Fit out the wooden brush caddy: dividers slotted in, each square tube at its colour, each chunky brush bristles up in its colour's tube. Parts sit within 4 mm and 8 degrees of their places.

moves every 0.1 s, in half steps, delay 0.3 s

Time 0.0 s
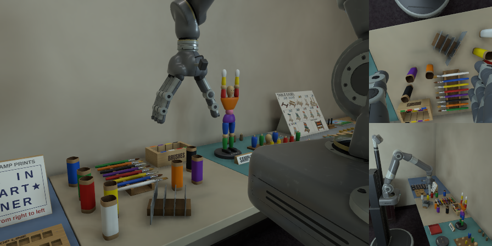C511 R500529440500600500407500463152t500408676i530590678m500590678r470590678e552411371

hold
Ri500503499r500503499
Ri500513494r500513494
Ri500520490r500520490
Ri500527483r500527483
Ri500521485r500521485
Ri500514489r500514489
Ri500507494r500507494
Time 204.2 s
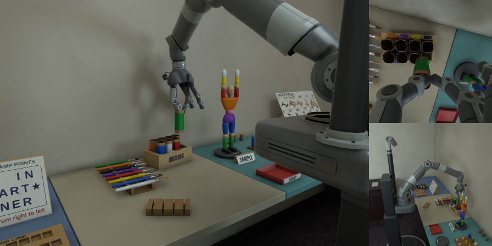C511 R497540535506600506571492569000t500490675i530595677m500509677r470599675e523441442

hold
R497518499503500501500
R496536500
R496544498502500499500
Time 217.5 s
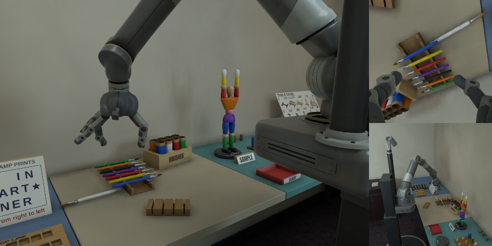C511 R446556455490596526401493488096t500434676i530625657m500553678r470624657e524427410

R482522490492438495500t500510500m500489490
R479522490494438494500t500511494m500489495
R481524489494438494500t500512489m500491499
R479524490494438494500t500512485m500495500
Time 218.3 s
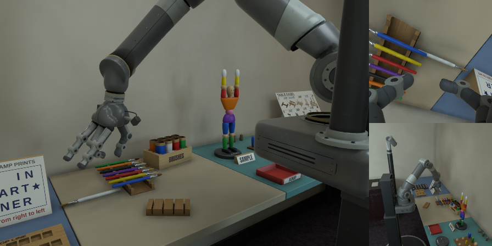C511 R437566449484599502454494411042t500460666i530625657m500525660r470624657e523436434

R477526486500438493500t500504501
R476530482502438492500t500503500m500499500
R476532485503440493500t500504499i500498501m500496498r500498503
R474532486503442493500t500501500i500500499m500499500r500501500
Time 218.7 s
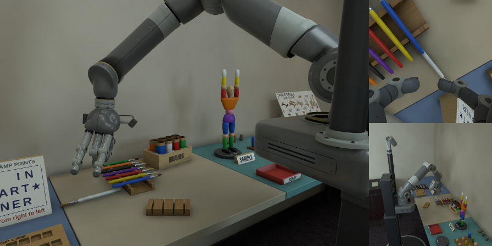C511 R432571447492600494501494400029t500470657i530625657m500522660r470624657e518446441

R480528487504454495500t500502499i500499500m500497499r500499501
R486524490503468498500t500502500i500502499m500502501r500501499
R494514494502482499500
hold
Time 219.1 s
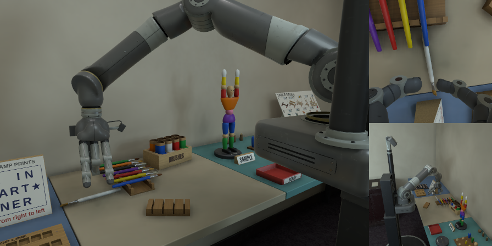C511 R427578443501600494546494411023t500473658i530623658m500520659r470624658e510458442

hold
hold
R503514501
R503532501
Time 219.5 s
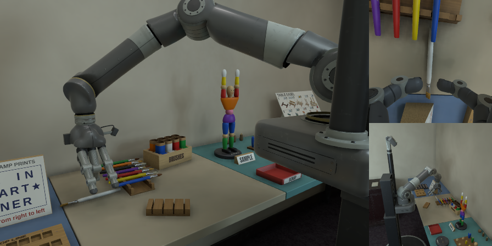C511 R425582441503600496560494420023t500475658i530625657m500521660r470625657e507462441

R504542500500498500500
R504542500
R503538501
R502532499
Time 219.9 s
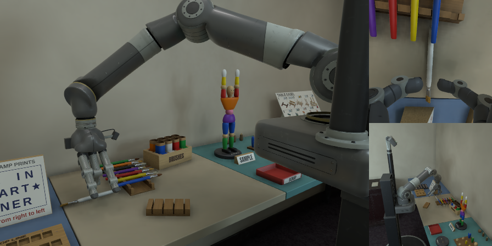C511 R425586441503600496560494420023t500475658i530625657m500522660r470625657e507464441

R502526499
R500520500
R501512502
hold
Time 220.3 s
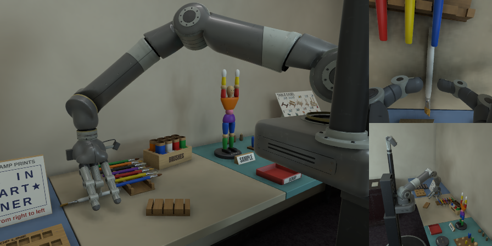C511 R426594441504600496560494420023t500475658i530625657m500522660r470625657e505469442

hold
hold
hold
R500500500
R500502500
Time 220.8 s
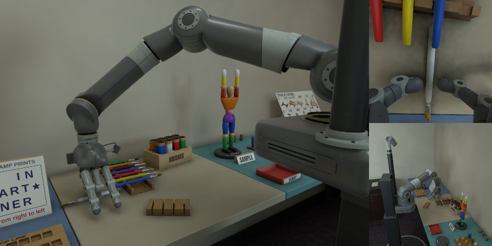C511 R426597441503600496560495420023t500475658i530625657m500522660r470625657e504471442

hold
R500502500
hold
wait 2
Rt500505500m500495500
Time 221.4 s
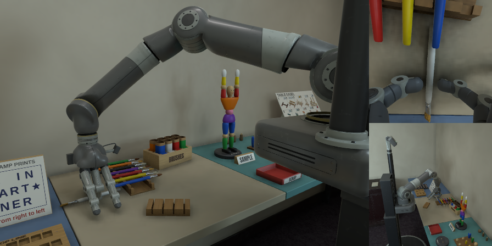C511 R426597441503600496560495420023t500475658i530625657m500522660r470625657e504471442

hold
Rt500505500m500495500
Rt500504500m500495500
Rt500503500m500495500
Rt500503500m500495500
Rt500504500m500495500
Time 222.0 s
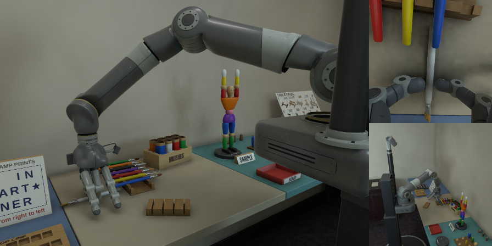C511 R426597441503600496560495420014t500479658i530625657m500517660r470625657e504471442

Rt500504500m500495500
Rt500500499m500498499r500499501
R500502500t500501498i500497503m500495497r500495505
Ri500493506m500495496r500493506
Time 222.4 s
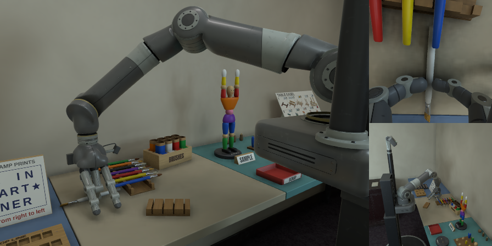C511 R426597441503600496560495420006t500483658i530625657m500512660r470625657e504471442

R500502500t500503498i500492506m500494497r500493506
Ri500492506m500495498r500492506
Ri500492506r500492506
Ri500492505r500492506
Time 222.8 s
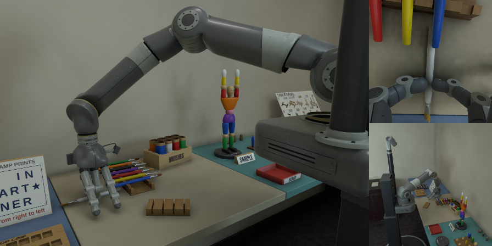C511 R426597441503600496560495420005t500483658i530622660m500511660r470621660e504471442

Ri500492505r500492505
R502504499i500493505r500495503
Ri500492504r500497502
R500502500t500503499i500495503r500496502
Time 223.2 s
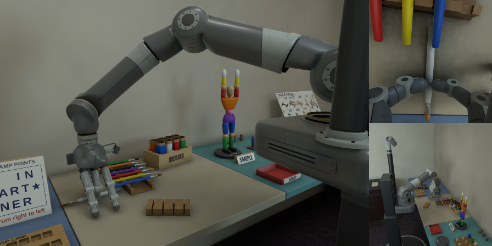C511 R426597441503600496560495420005t500483657i530613666m500511660r470613667e504471442

hold
Ri500495502
Ri500496502r500496502
R501504502
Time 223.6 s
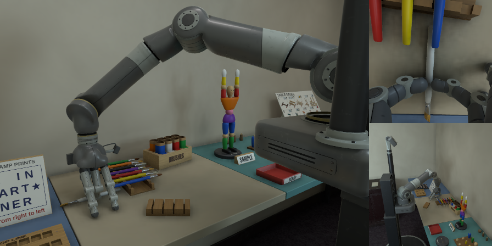C511 R426597441503600496560494420005t500483657i530605671m500511660r470607670e504471442

Ri500497502r500496502
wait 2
R499502498499500498500
R500500496494500494500
R502500489492500495500
R507498481
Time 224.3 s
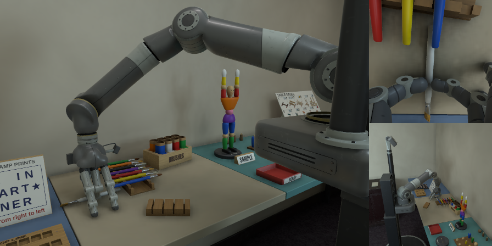C511 R426597441504600495560494420005t500483658i530603672m500511660r470603672e504471442

R515496471497500499500
R517490470
R515478479
R510466486500502500500
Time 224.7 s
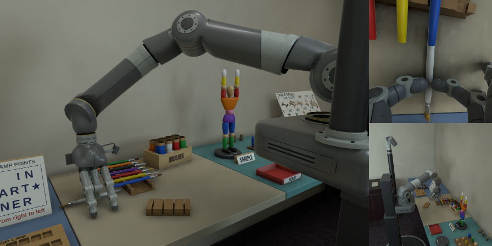C511 R426597440507599491560489421005t500483658i530601674m500511660r470601673e504473443

R511466495499512498500
R515474505499524498500
R520484513497538499500
R522490517497548499500
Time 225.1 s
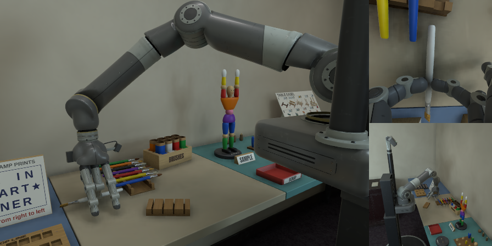C511 R430592434507599490559488420005t500483658i530601674m500511660r470601673e506467442

R524492518496550498500
R521494515496550498500
R521494515497550499500
R521494515497550499500
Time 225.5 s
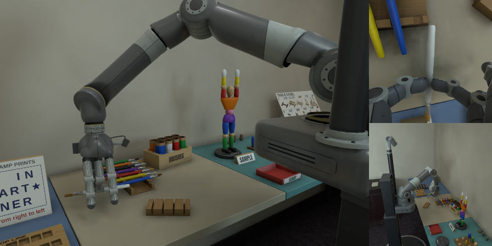C511 R434588436504599488535487407005t500483658i530601674m500511660r470601673e510460444

R520494513496550500500
R519496511497550502500
R519496514498550501500
R519496511498550501500
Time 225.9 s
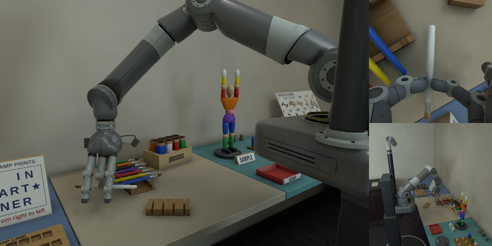C511 R438587439499599484497484401005t500483658i530601674m500511660r470601673e514455446

R519496511497550502500
R519496511497550502500
R518496513497550502500
R516496511498550501500
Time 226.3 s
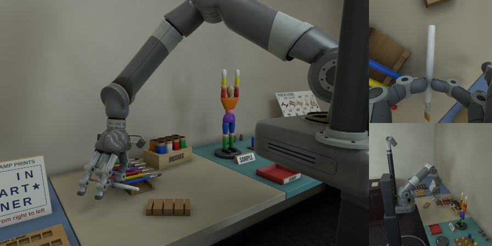C511 R442586442493598484464482409005t500483658i530601674m500511660r470601673e518449446

R518498510498550501500
R518496510499550503500
R518496510499550503500
R516496511499550503500
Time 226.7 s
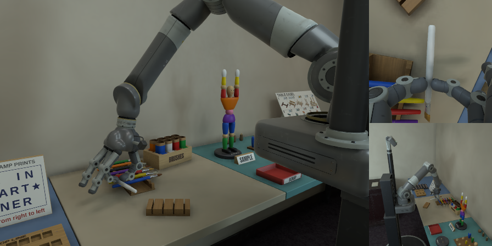C511 R446585445485598487428480434005t500483658i530601674m500511660r470601673e521444444

R516498511499550503500
R518498513499550503500
R519498511499550503500
R518496510499550503500
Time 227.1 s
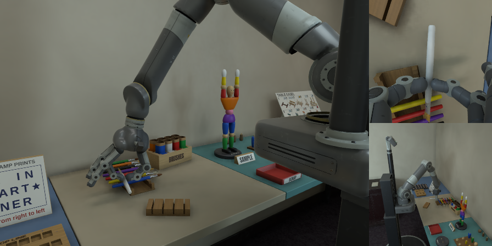C511 R450585447478597493408477467005t500483658i530601674m500511660r470601673e523439438

R518496510501550502500
R516498511501550502500
R518498510502550503500
R519498511502552503500
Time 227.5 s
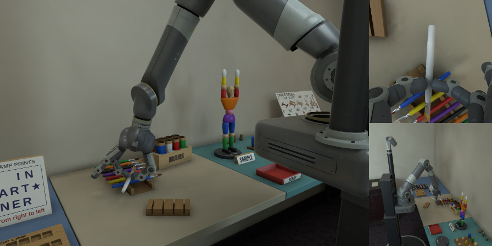C511 R454584450475597501403475505005t500483658i530601674m500511660r470601673e522435431

R520498513501550502500
R520498513503550501500
R523498514503550501500
R521498515504548502500
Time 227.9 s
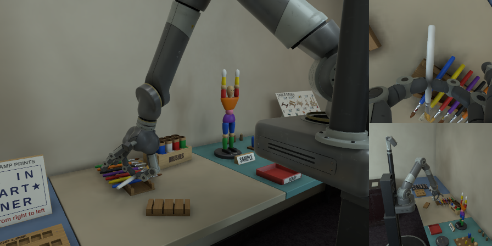C511 R458584453475596512414473542005t500483658i530601674m500511660r470601673e520433420

R519502514503542501500e480516439
R516506511503532501500e481516453
R509504506503516501500e490510473
R504500502500504500500
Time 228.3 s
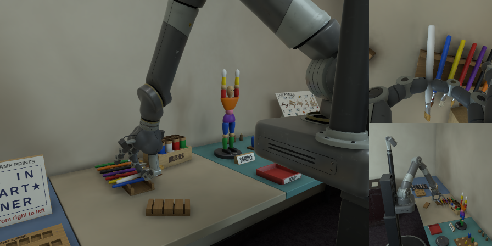C511 R462583456480596522437471571005t500483658i530601674m500511660r470601673e517434407

hold
hold
R502502499502500499500
hold
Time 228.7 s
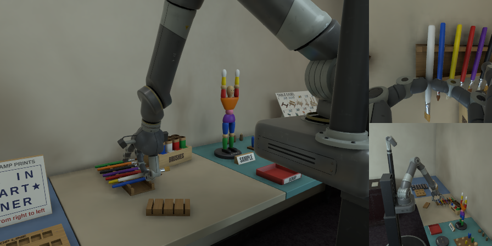C511 R465584458483595525448470580005t500483658i530601674m500511660r470601673e514436401

R500506500500500500500
R500518500
R500528500
R500530500
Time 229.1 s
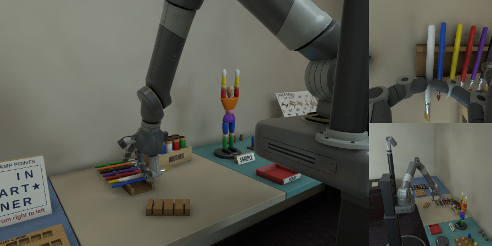C511 R465584458484595526448470580005t500483658i530601674m500511660r470601673e514436400

R500526500
R500520500
R500514500
hold
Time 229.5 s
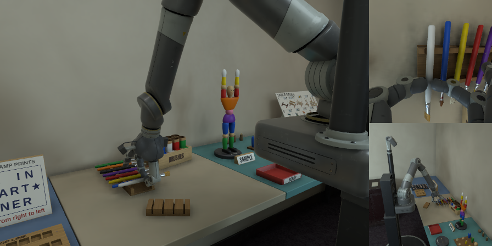C511 R465589458484595525448470580005t500483658i530601674m500511660r470601673e512439403

hold
hold
Rt500502500m500497499
Rt500500501m500499500
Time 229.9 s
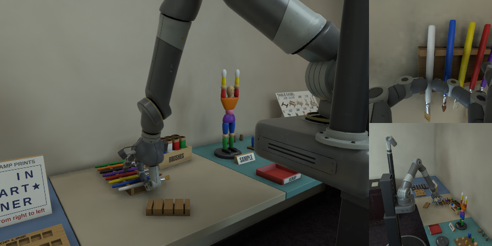C511 R465592458484595525448470580005t500483658i530601674m500511660r470601673e510441404

Rt500498500m500502500
Rt500497500m500503500
Rt500495500m500504500
Rt500493500i500507496m500510500r500507496
Rt500496500i500515491m500508500r500514491
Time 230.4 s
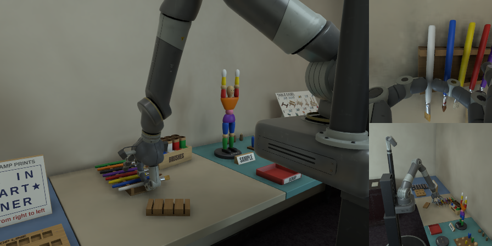C511 R465592458484595525448470580006t500483658i530601674m500511660r470601673e510441404

Ri500516489r500518488
Ri500514490r500515489
Ri500510492r500510493
Ri500507494r500506495
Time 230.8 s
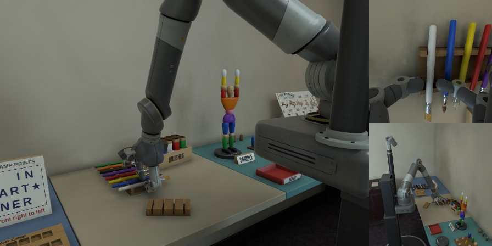C511 R465593458484595525448470580020t500477658i530607670m500520660r470607670e510441404

hold
Ri500504496
Rr500505496
R500492500r500505496
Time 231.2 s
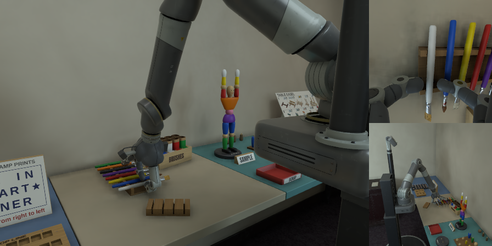C511 R465593458484595525448470580022t500476658i530621660m500521660r470623659e510441404

R500478500
R502464499
R502458499
R500458500
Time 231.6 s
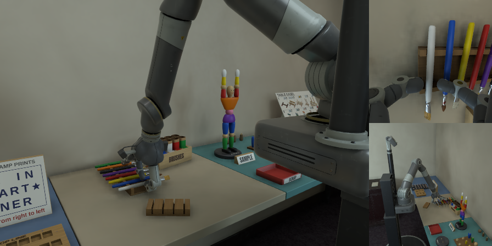C511 R465591458484595525448470580022t500476658i530621660m500521660r470623658e510441404

R500458500
R501458502
R501462502
R500474500
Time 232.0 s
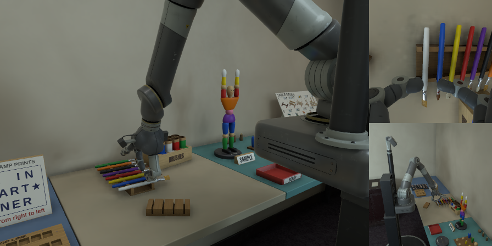C511 R465582458483595525448470580022t500476658i530621660m500521660r470625657e515435401

R499488498
hold
hold
hold
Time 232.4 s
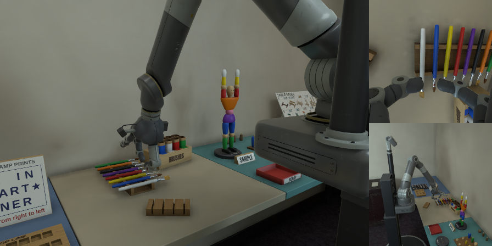C511 R465575458483595525448470580022t500476658i530621660m500521660r470625657e519431397

Rt500492508m500508507
Rt500474518m500529518
Rt500448520m500547519
Rt500446512m500553510
Rt500456500
Rt500476496m500523497
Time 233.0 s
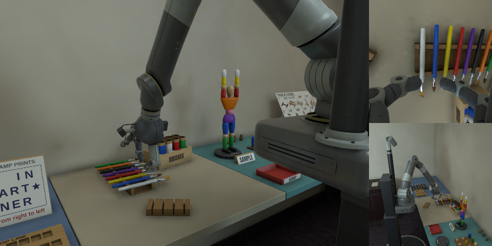C511 R465575458484595525448470580041t500468666i530621660m500532669r470625657e519431397

hold
Rt500495498
Rt500502499i500504496m500497499
R507492500501502497500t500511500m500488500
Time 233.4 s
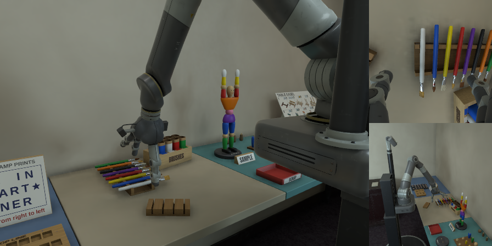C511 R465575458484595525448470580150t500412677i530621660m500585680r470625657e519431397

R517486501505504492500t500511500
R531498499509504487500t500510499i500504496m500489499
R540514500511506484500t500508499m500490499
R533522503509506485500t500507500m500489500
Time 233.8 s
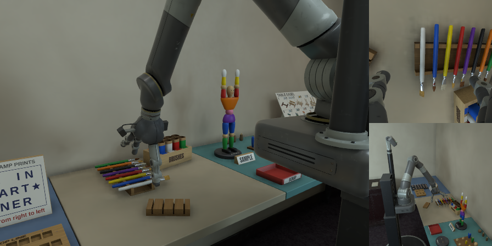C511 R465574458485595526449470580148t500413676i530621661m500584679r470625657e519431396

R520524501507504488500t500506500m500488500
R510516501505502492500t500507500m500488500
Rt500507500m500488500
Rt500508499m500488500
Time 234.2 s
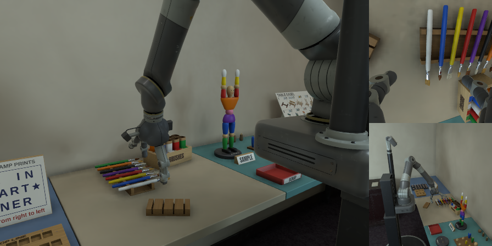C511 R473576458496595532449470580122t500424676i530620661m500570678r470625657e516436386

Rt500508499m500488500
Rt500509500m500488500
Rt500509500m500488500
Rt500510500m500488500
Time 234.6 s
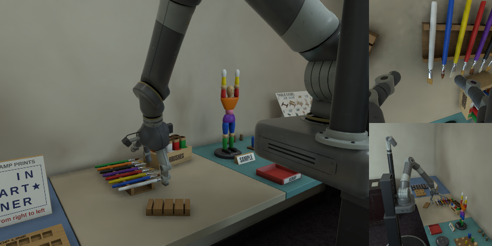C511 R474578458499594534448470580103t500431676i530620661m500557678r470625657e514438383

Rt500510500m500488500
Rt500510500m500488500
Rt500512500m500488500
Rt500512500m500488500
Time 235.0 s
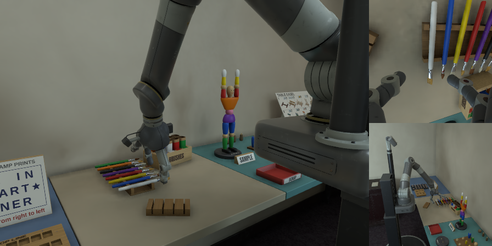C511 R474578458499594534448470580075t500442676i530620661m500540678r470625657e514439383

Rt500512500m500489500
Rt500512500m500495500
Rt500512500m500496500
Rt500512500
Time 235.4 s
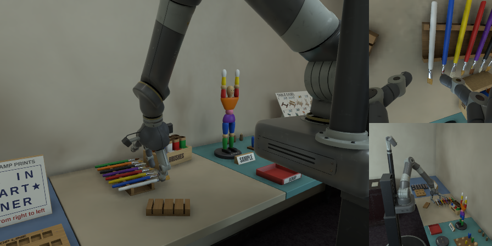C511 R474578458499594534448470580048t500455676i530620661m500526678r470625657e514438383

Rt500512500
Rt500501499m500498499
Rt500503499i500503497m500494498r500498501
Rt500505500i500505496m500501500r500500499
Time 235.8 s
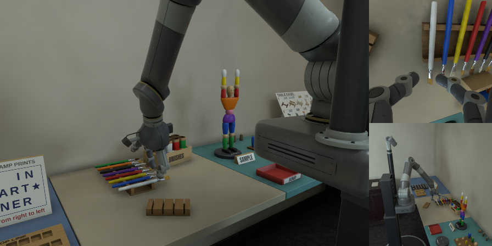C511 R474578458499594534448470580030t500466676i530620661m500520678r470625657e514438383

Rt500504501m500502501r500501499
Rt500504500
R500508504t500501499m500498499
R499524510t500503500i500503497m500501500
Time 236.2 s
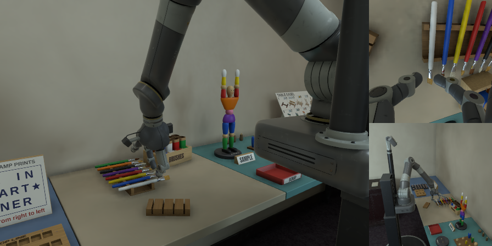C511 R474578458499594534448470580019t500474675i530619662m500516677r470623658e514438383

R500538514t500502500m500501500
R500544519
R499542517i500503497
R499534513
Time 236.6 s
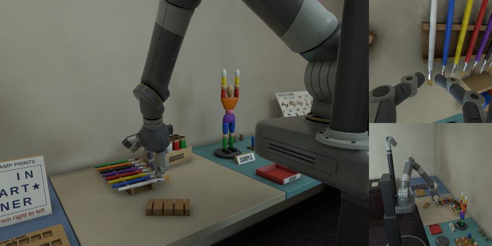C511 R474581459499594534448470580017t500477675i530623659m500518677r470625656e512440384

R503522508
R500508504
hold
hold
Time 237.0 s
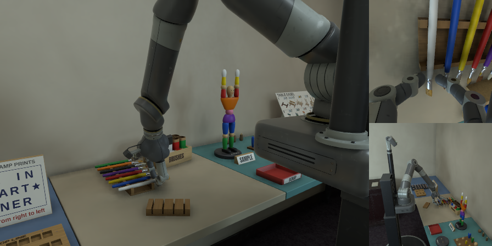C511 R474590463499594534448471580017t500479676i530622659m500519678r470625657e507446390

Rt500503500i500502498m500497500
Rt500504500m500496500
Rt500504500m500496500
Rt500504500m500496500
Rt500504500m500496500
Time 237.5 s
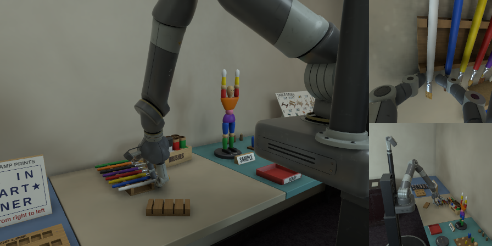C511 R474591463499594534448470580016t500479676i530622659m500518678r470625657e507446391

Rt500501500m500499500
Ri500502498m500498499r500497503
Ri500501499r500495504
R500496500t500502499i500500499m500496499r500495504
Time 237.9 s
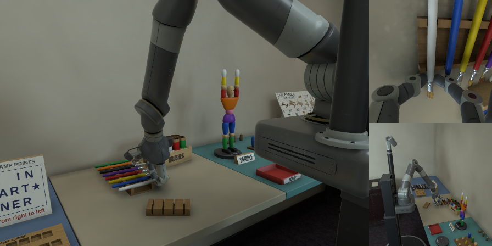C511 R474591463499594534448470580009t500483676i530621660m500515678r470625657e507446391

R500482500496498500500i500501499m500497499
R497464499489498502500r500498502
R492444498482498502500r500498502
R486432493479496501500
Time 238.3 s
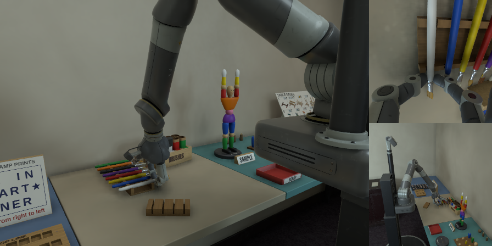C511 R474591463499594534448470580009t500483676i530619662m500514678r470620661e507446390

R478428488479496501500e540454529
R471432485478498502500e533466526
R469442484479500501500
R473454487482500502500
